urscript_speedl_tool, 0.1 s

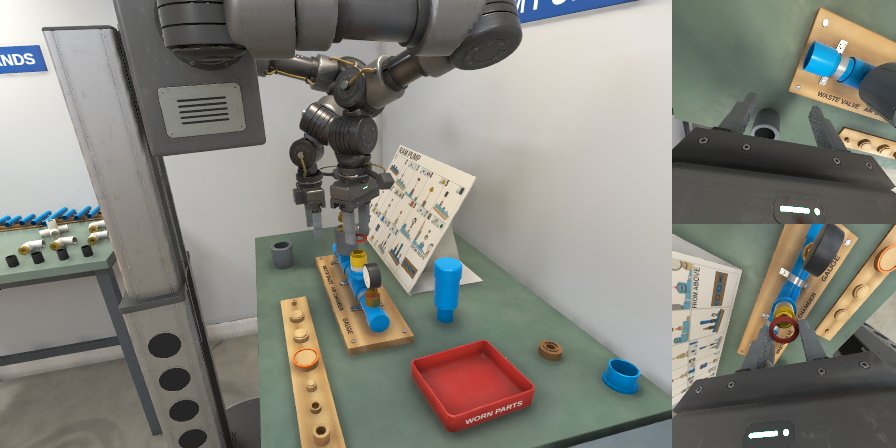R 25 323 719, 0 100 0, -61 0 -79, 40. L -84 388 925, 0 100 0, 30 0 -95, 74. Base. Camera 491, -2 38 92, 100 6 0

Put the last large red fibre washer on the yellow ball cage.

speedl(in_tool([0.001, -0.001, -0.004, 0.00, 0.00, 0.00]), a=5) # right
rq_move(171) # right
speedl(in_tool([0.000, 0.000, 0.000, 0.00, 0.00, 0.00]), a=5) # left
rq_move(83) # left
set_base([0.000, 0.000, 0.00])
